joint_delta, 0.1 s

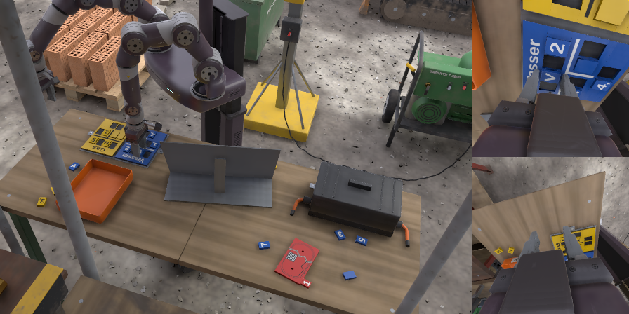R joints 3 43 15 76 0 47 56, 541 -211 194, -1 0 -100, -85 -53 1, 50. L joints -27 29 56 94 0 1 -26, 306 62 30, -1 0 -100, -81 -59 0, 45. Torso joints 836. Base. Camera 832 1311 1270, -46 -56 -69, -80 60 5

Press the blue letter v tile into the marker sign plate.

R500503501499500497500500 L500500495504505502494500 T503 B500500500
